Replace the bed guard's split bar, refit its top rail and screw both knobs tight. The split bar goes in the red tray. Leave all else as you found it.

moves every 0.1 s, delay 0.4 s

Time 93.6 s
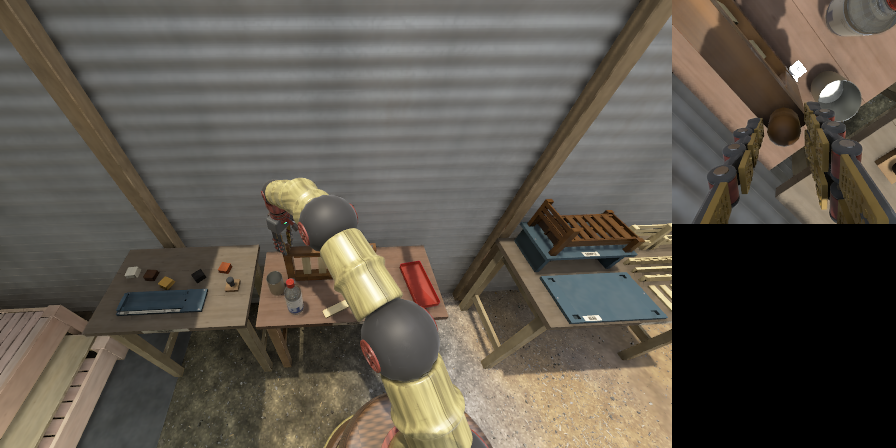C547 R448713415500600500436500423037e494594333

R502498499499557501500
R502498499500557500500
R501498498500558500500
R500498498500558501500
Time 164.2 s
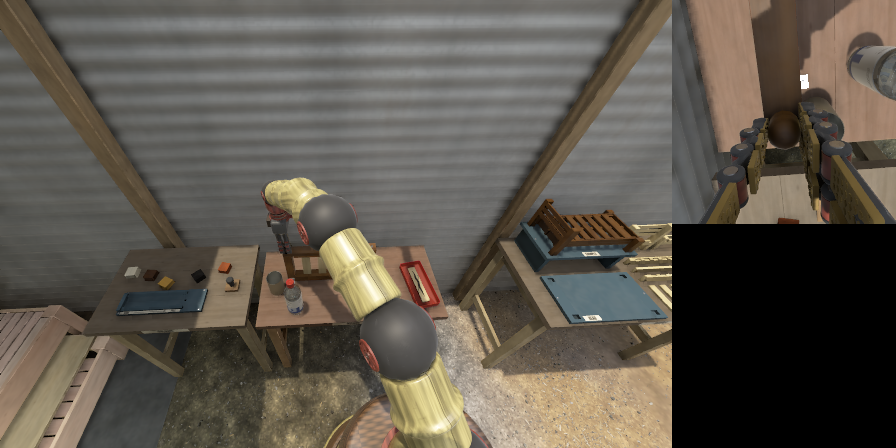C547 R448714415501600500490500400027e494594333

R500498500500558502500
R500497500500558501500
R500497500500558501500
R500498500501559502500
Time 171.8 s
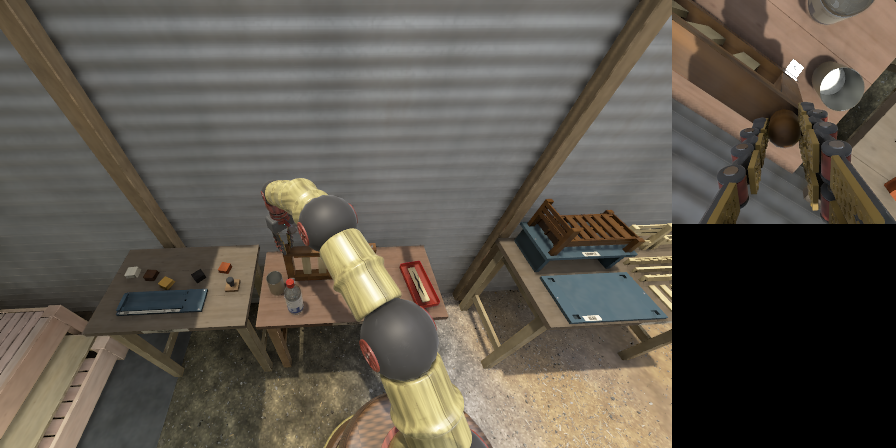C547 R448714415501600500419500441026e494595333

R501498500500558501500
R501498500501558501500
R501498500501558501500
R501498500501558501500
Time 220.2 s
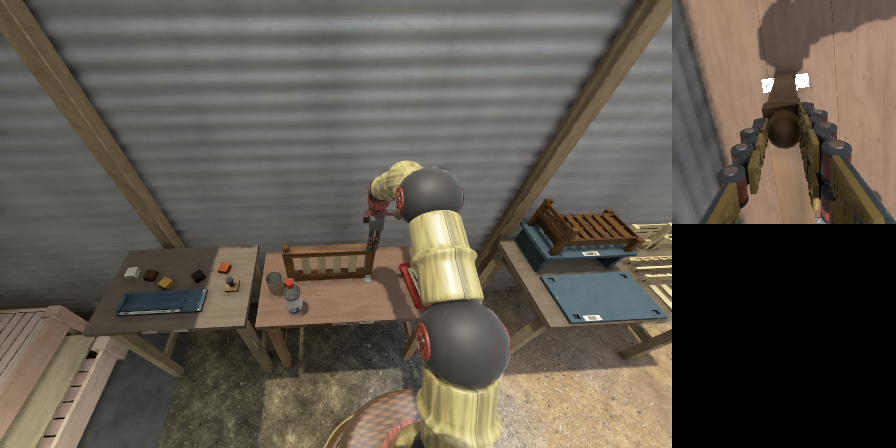C547 R533714419500600500485500401026e537580335

R500498499500557501500
R500498499500557502500
R500498499501558502500
R500498499501558502500
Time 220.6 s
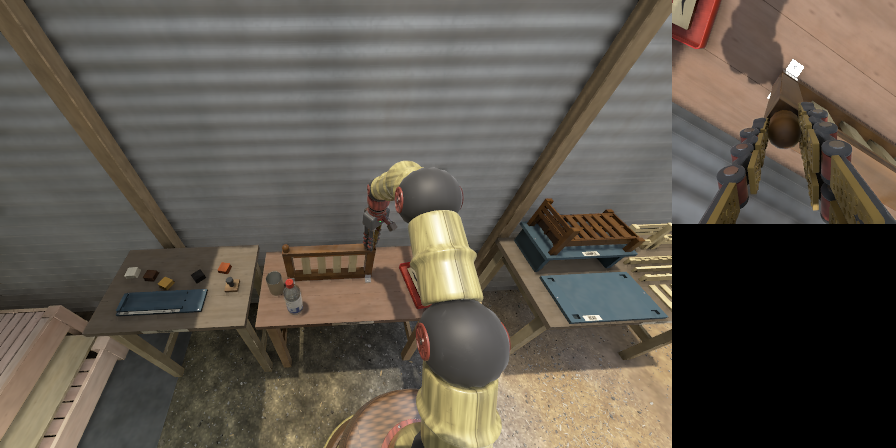C547 R533714419501600500416501445026e537581335

R501498499501558502500
R501498499501558502500
R501498499501558502500
R501498499501558501500
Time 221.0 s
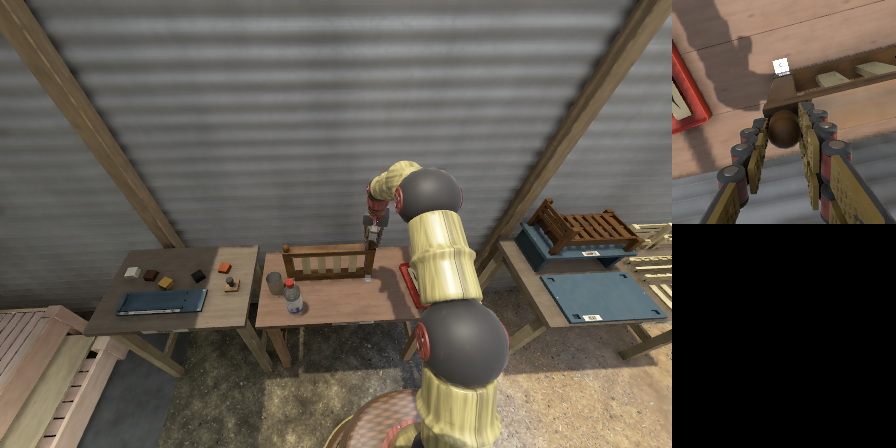C547 R533714419501600499403501525026e537581335

R501498499501558501500
R501498499501557501500
R501498499501557500500
R501498499501558500500
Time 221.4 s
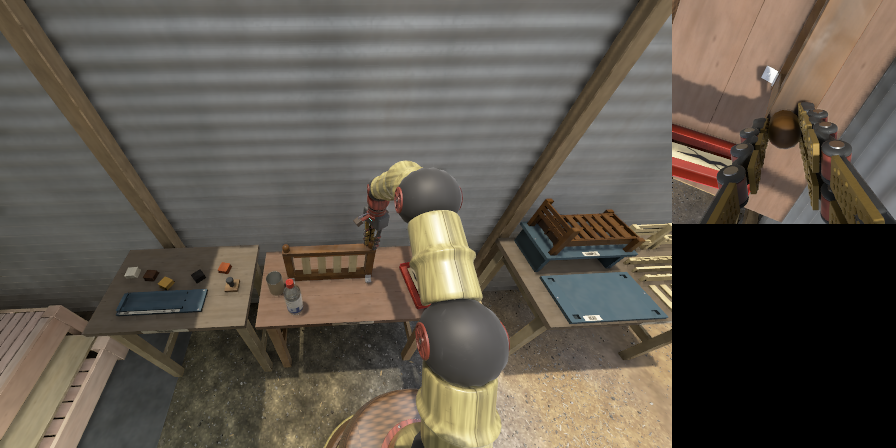C547 R533714419501600499453501588026e537581335

R501498499501558500500
R501498499501556500500
R501498499501547500500
R501498499501535500510
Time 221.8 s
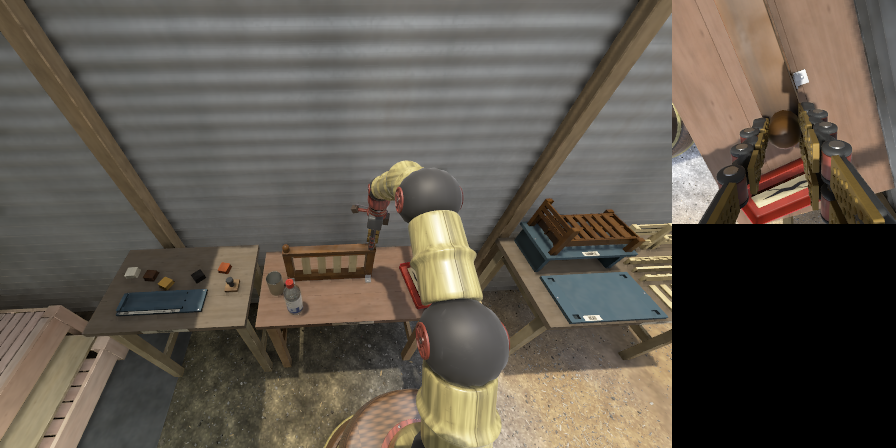C547 R533714419500600499534501594026e537581335

R501498499500519499500
R501498498500506499500
hold
R501498498500497500500
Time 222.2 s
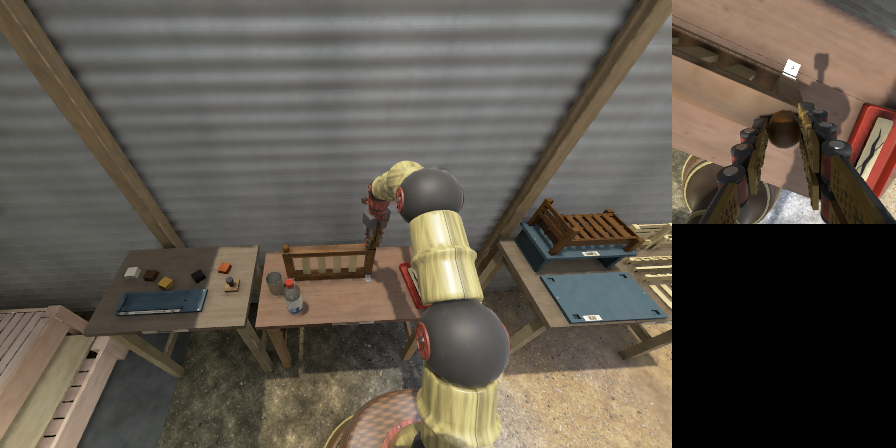C547 R533714419499600500590501543026e537581335

R500498499500491500500
R501499500500482500500
R500499500501466499500
R500498499501451499500
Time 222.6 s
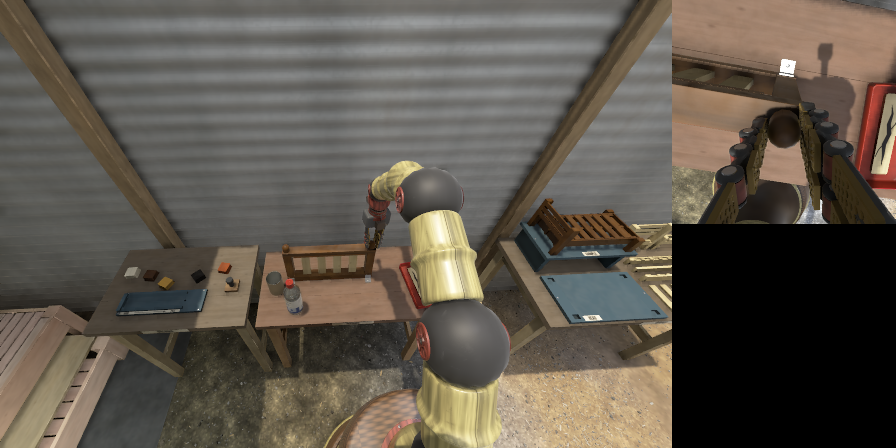C547 R533714419500600500596500527031e537581335

R500498498500444500500
R501498499500443500500
R501498499500442500500
R501498499500442499500
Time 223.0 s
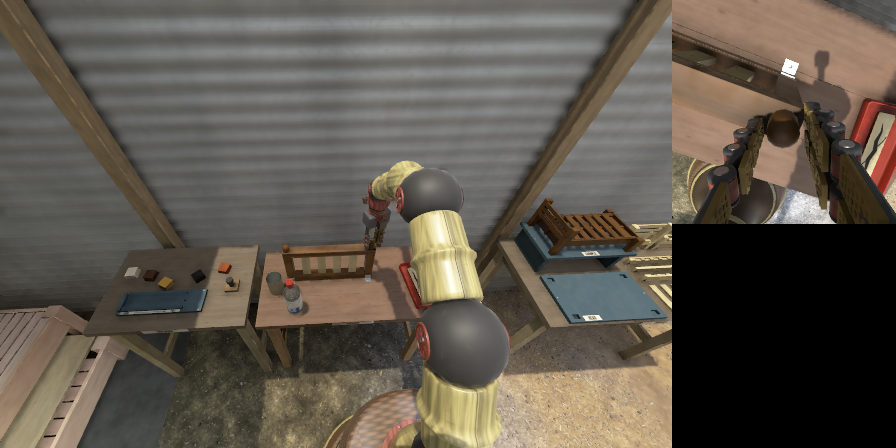C547 R533714419500600500589500545037e537581335

R500498499500442500500
R500498499500442500500
R501498499501443500500
R501499499501443500500
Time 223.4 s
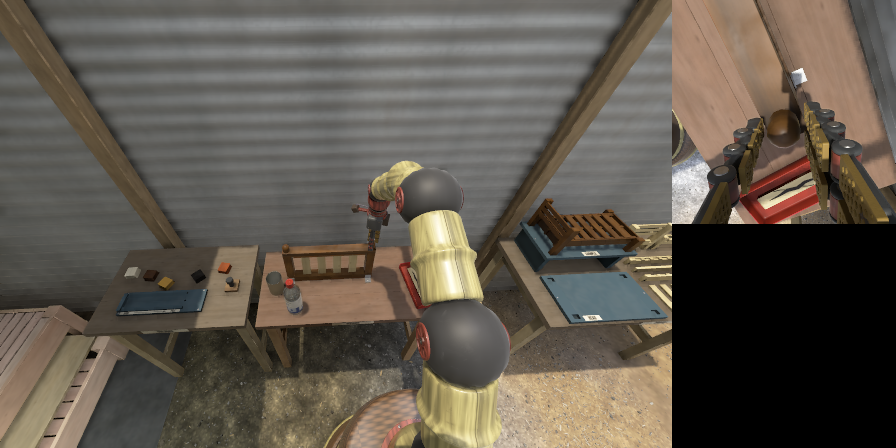C547 R533714419500600500520500598037e537581335

R500499499500442499500
R500498499500442499500
R500498499500442500500
R501498499500443500500
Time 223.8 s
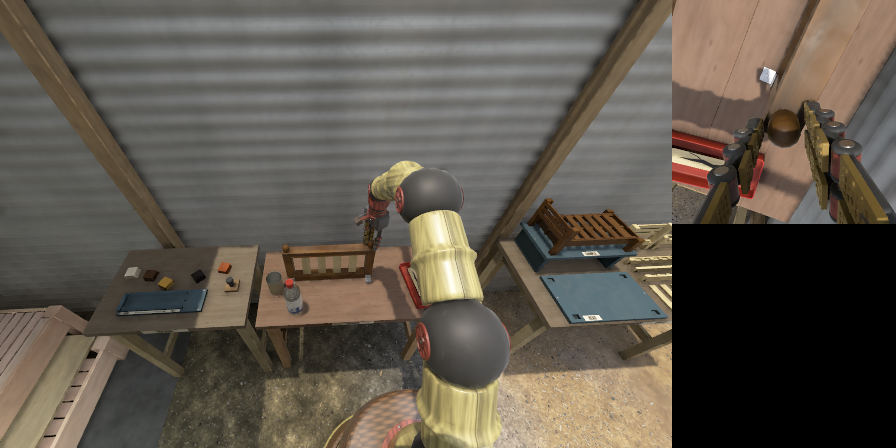C547 R533714419500600500441500580037e537581335

R501498499500443499500
R501498499501442499500
R500498499501442500500
R500498499500443500500
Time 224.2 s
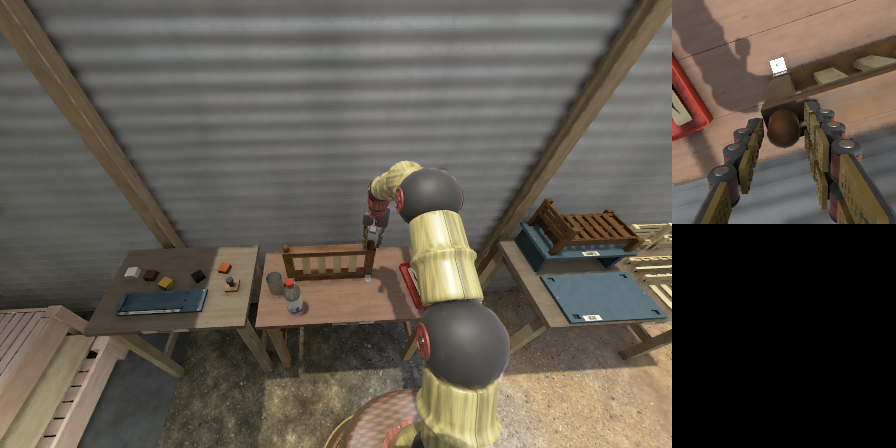C547 R533714419500600500400500510037e537581335

R500498499500443500500
R501499499500442499500
R501499499500442499500
R500498499500442500500
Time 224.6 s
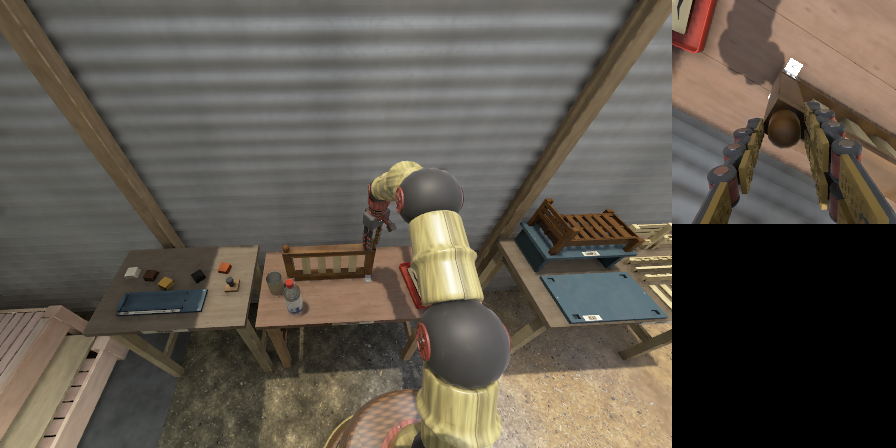C547 R533714419500600500426500433037e537581335

R500498499501442500500
R501498499501443500500
R501498498500443500500
R500498499500444500500
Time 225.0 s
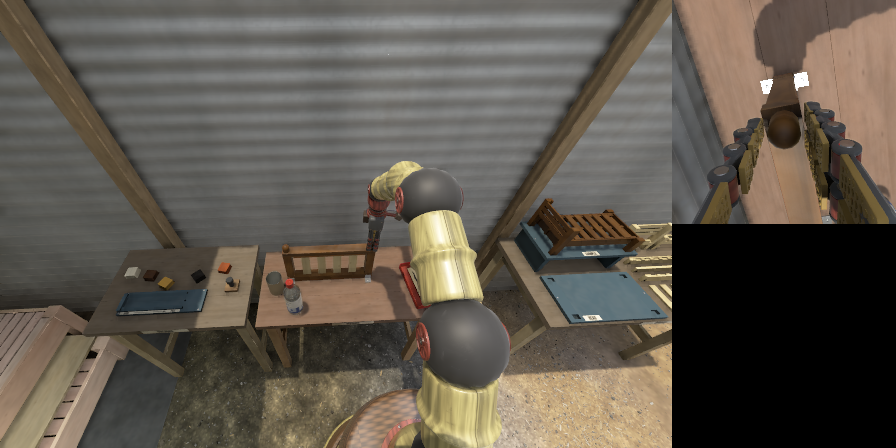C547 R533714419500600500500500400037e537581335

R500499499500450499500
R500499499501460499480
R500498499500477500500
R501498499500491501500
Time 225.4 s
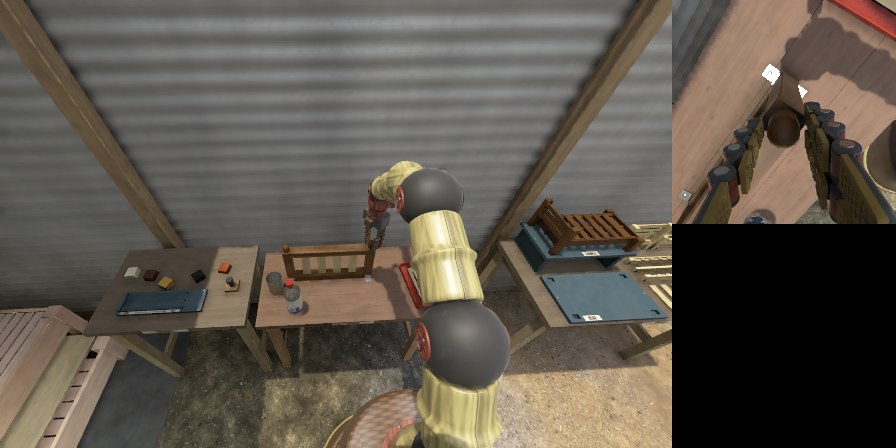C547 R533714419500600500574500432037e537581335

R501498499
hold
hold
hold
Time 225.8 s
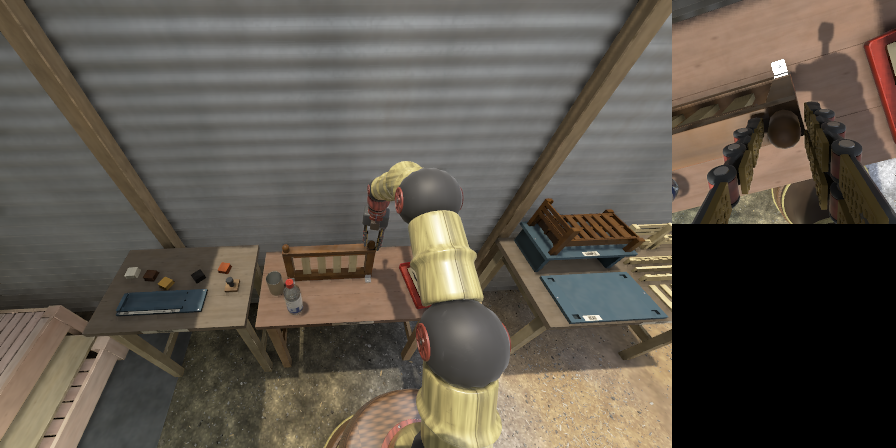C547 R533714419500600500599500483037e537581335

hold
hold
R501498499500512500500
R501498499500525500500
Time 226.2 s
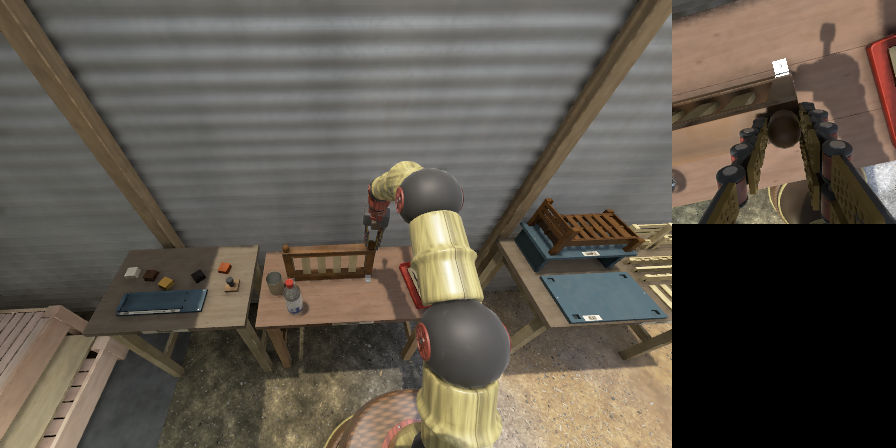C547 R533714419500600500599500485027e537581335

R501498499500540500500
R501498499500551500500
R501498499500556500500
R501498499500557500500
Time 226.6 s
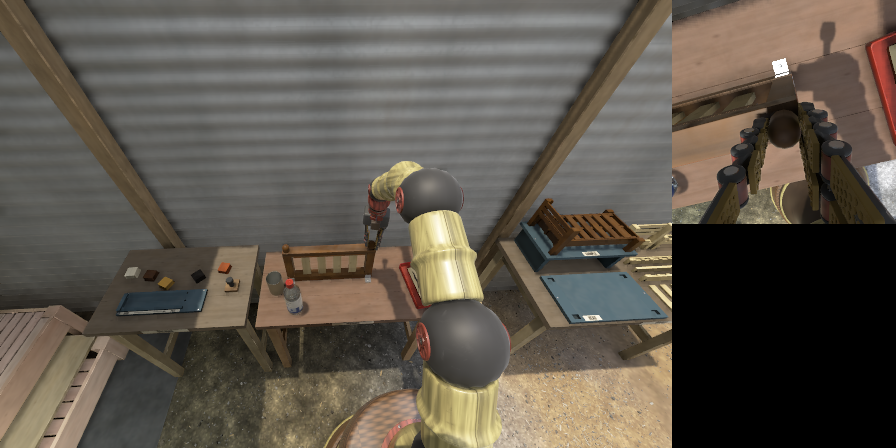C547 R533714419500600500598500479026e537581335

R501498499500558501500
R501498499500558501500
R501498499500558501500
R501498499500558501500
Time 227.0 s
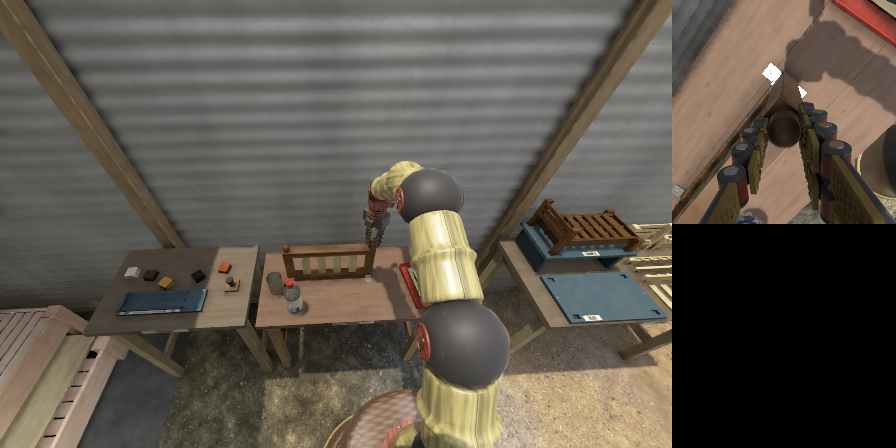C547 R533714419500600500563500422026e537581335

R501498499500558501500
R501498499500558501500
R501498499500557501500
R501498499500557501500
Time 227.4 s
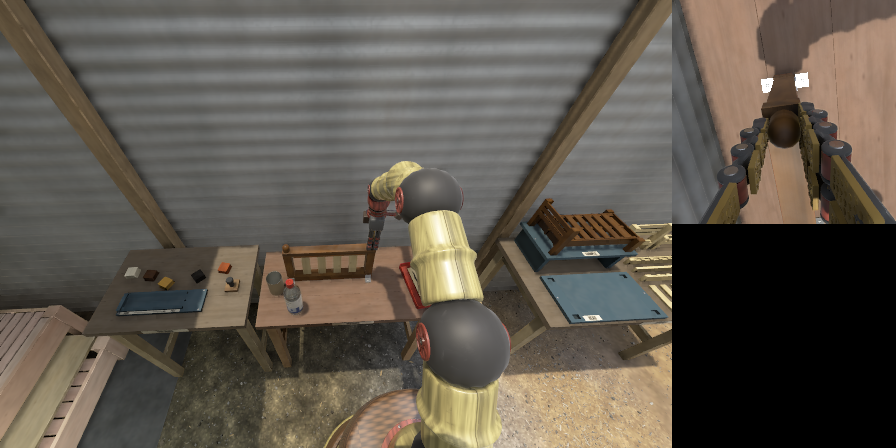C547 R533714419500600500485500401026e537581335

R501498499500558501500
R501498499500558501500
R501498499500558501500
R501498499500558501500
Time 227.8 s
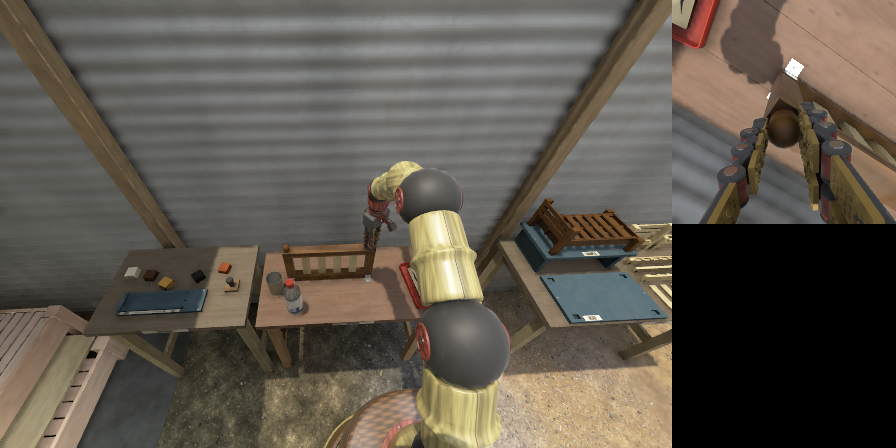C547 R533714419500600500423500437026e537581335

R501498499501558501500
R501498499501557501500
R501498499501557501500
R501498499501558501500
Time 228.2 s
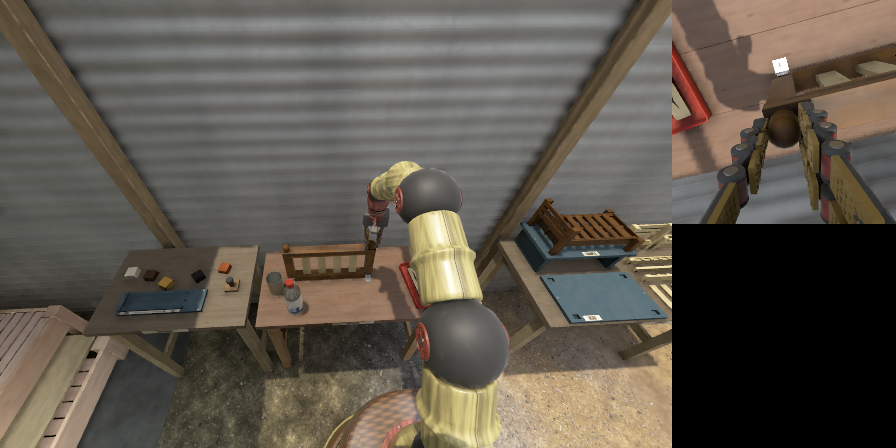C547 R533715419501600500403501525026e537581335

R501498499501558501500
R501498499501558501500
R501498499501558501500
R501498499501558501500
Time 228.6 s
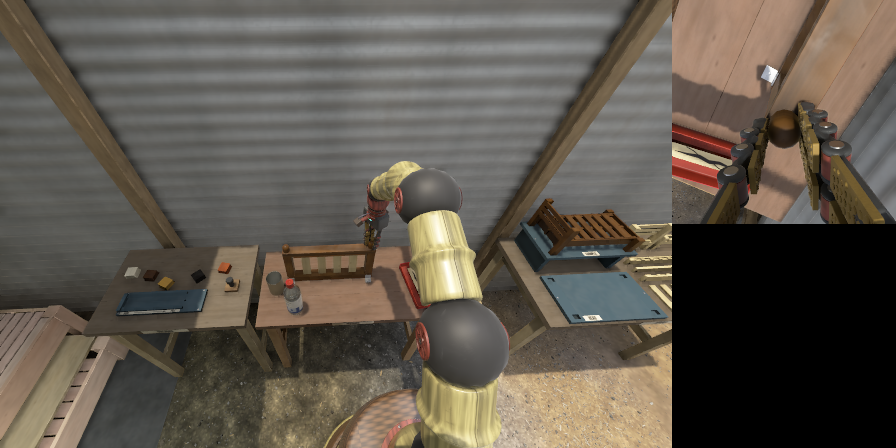C547 R533715419501600499453501588026e537581335

R501498499501557500500
R501498499501556500500
R501498499501547500500
R501498499501535500511
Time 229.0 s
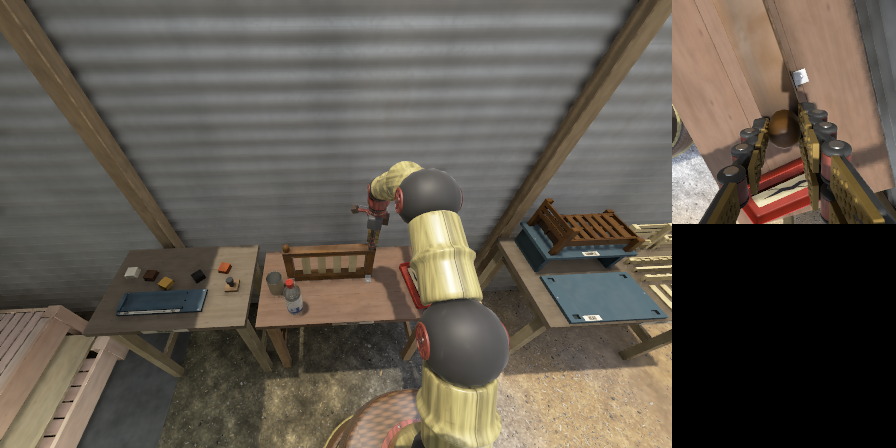C547 R533715419500600499534501594026e537581336

R501498499501519500500
hold
R501498499500499500500
R500498499500497500500
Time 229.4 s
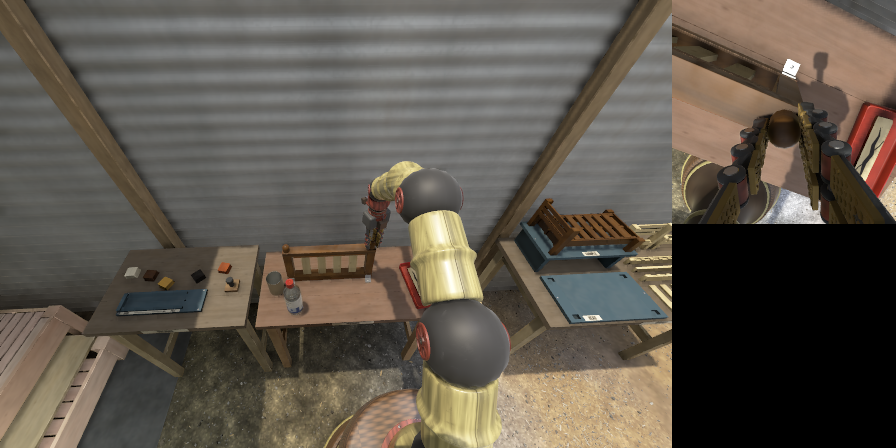C547 R533715419500600500590500543026e537581335

R500499499500491500500
R500499499500482500500
R501498499500466500500
R501498499501452500500
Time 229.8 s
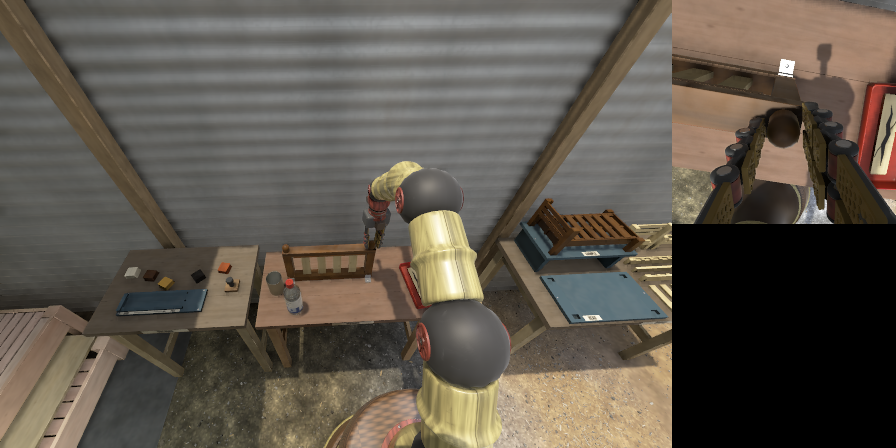C547 R533714419500600500596500528037e537581335

R500498499501444500500
R500498498500442499500
R500498499500442499500
R500499499500443500500
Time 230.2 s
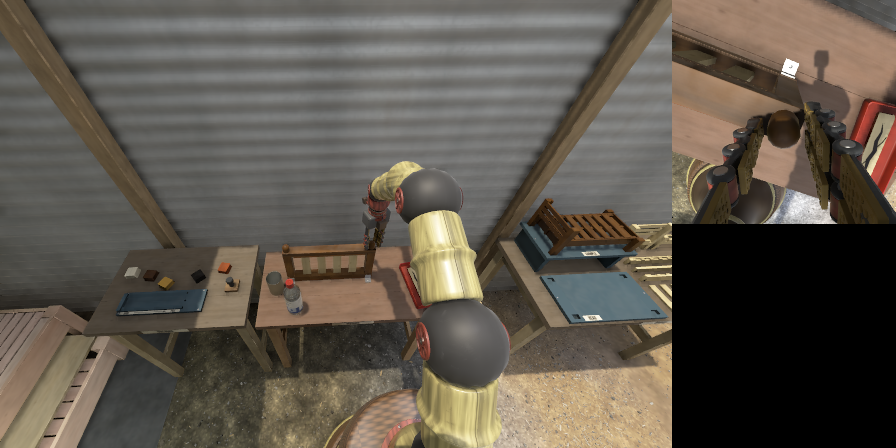C547 R533715419500600500589500545037e537581336

R501499499500443500500
R501498499500442500500
R501498499500442500500
R500498499500442500500
